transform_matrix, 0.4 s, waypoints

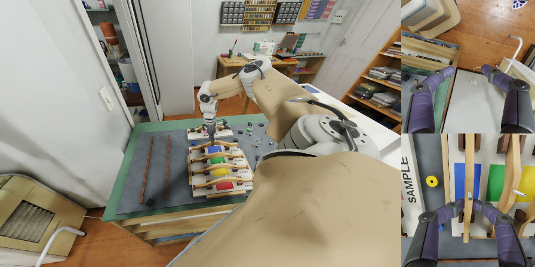R 372 -495 93, -10 -5 -99, -76 65 4, 5, tips 0 -11 145, 0 10 146. L 374 248 228, 0 0 -100, 39 92 0, 41, tips 0 29 146, 0 -29 146. Base. Head -48 43. Camera 72 -64 650, 49 -55 -68, -75 -67 0
right matrix: -0.647 -0.757 -0.095 0.372 -0.756 0.652 -0.048 -0.495 0.098 0.041 -0.994 0.093; gripper: 0.005; thumb: 0.000 -0.011 0.145; index: 0.000 0.010 0.146
left matrix: -0.919 0.395 -0.005 0.374 0.395 0.919 0.004 0.248 0.006 0.002 -1.000 0.228; gripper: 0.041; thumb: 0.000 0.029 0.146; index: 0.000 -0.029 0.146
base: 0.000 0.000 0.000
head: -0.842 0.749

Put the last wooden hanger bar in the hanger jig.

right matrix: -0.647 -0.757 -0.093 0.373 -0.756 0.653 -0.053 -0.494 0.101 0.036 -0.994 0.078; gripper: 0.000; thumb: 0.000 0.019 0.125; index: 0.000 -0.035 0.111
left matrix: -0.919 0.395 -0.005 0.375 0.395 0.919 0.003 0.249 0.006 0.001 -1.000 0.228
